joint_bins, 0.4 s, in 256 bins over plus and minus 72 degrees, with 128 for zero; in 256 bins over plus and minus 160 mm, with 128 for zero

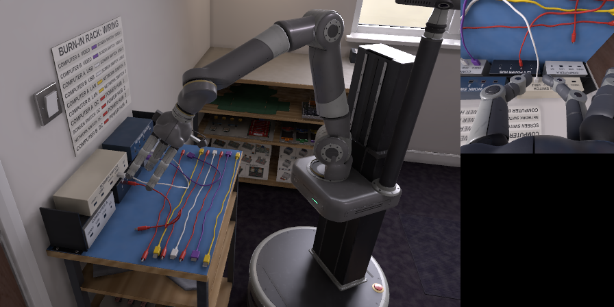R joints 39 10 42 105 -42 49 -53, 656 -66 162, 46 -21 -86, 51 86 6, 19, tips 0 -22 175, 30 125 156, 0 20 178, -30 125 156. Torso joints 534. Base. Camera 811 856 756, -34 -78 -52, -92 38 3

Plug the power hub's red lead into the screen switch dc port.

124 131 128 122 124 143 123 31 128 128 128 128 128 128 128 128 128 128 128 128 128 128 128 128
